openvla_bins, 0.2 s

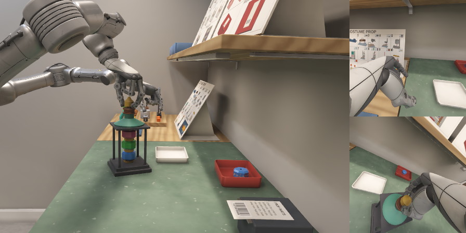R -149 -44 967, -3 98 19, 96 8 -25, 23, tips 15 29 134, 26 69 135, 7 68 135, -11 44 66. L -97 -37 1303, 24 92 -31, -87 6 -48, 40, tips 12 -12 134, 16 -89 135, 7 -47 80, -11 -43 71. Base. Camera 360, 3 -98 -18

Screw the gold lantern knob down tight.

127 129 128 124 206 143 20 128 128 128 128 128 128 128 128 128 128 129 126 128 128 128 128 128 128 98 128 128 128 128 128 128 128 128 128 128 128 128 128 128 128
